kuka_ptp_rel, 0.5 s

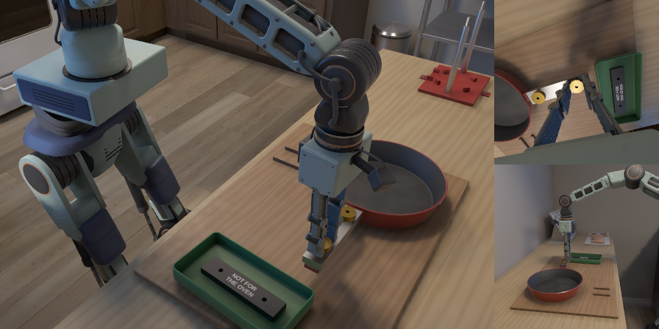R joints 34 57 31 63 -28 67 -172, 634 -203 100, 0 0 -100, -20 -98 0, 27. Torso joints 399. Camera 763 -743 642, -35 72 -60, 90 45 1

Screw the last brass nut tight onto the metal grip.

PTP_REL {A1 -2.38, A2 -0.95, A3 -5.02, A4 -0.16, A5 4.46, A6 -0.98, A7 22.64}
GRIP(18.8)
